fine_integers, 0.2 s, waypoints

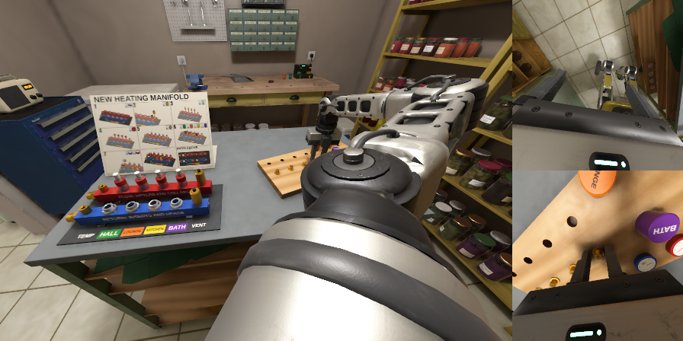R 132 -691 41, 0 0 -100, -88 -47 0, 27. L 305 264 318, 0 0 -100, 0 -100 0, 110. Base. Head -62 38. Camera 81 -76 427, 37 -69 -62, -88 -47 0
13161,-69079,4059,26962,-16118,-15,2670,30544,26430,31828,-31415,-4,-10,11000,0,0,0,-10811,6692

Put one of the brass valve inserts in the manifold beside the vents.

13086,-69139,4076,26892,-16235,-14,870,30543,26433,31819,-31415,-3,-8,11000,-2,3,1,-10806,6692
